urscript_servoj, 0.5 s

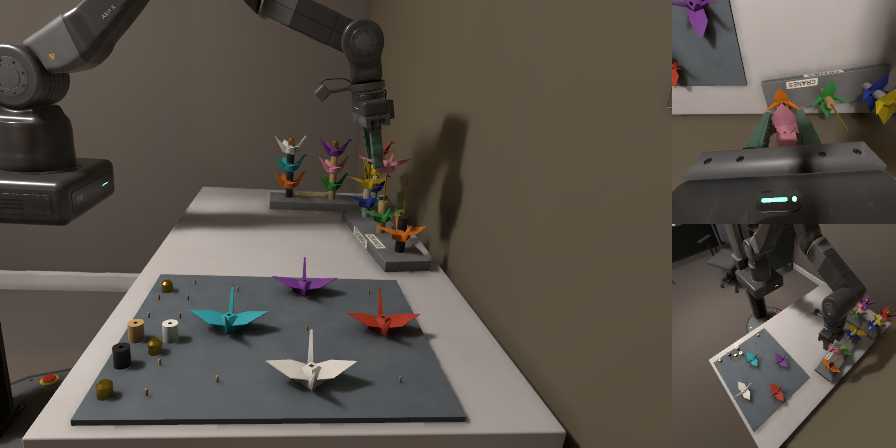R joints 3 57 53 2 59 -10, 757 -91 219, 20 2 -98, -11 99 0, 35. Torso joints 529. Base. Camera 598 -1026 381, 9 95 -31, 99 -7 7
servoj([0.0460, 0.9872, 0.9243, 0.0345, 1.0236, -0.1709])
rq_move(174)
set_torso([0.529])
set_base([0.000, 0.000, 0.0000])

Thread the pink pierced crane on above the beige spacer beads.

servoj([-0.1015, 1.0078, 0.8399, 0.0073, 1.0860, -0.0558])
set_base([0.000, 0.000, 0.0001])
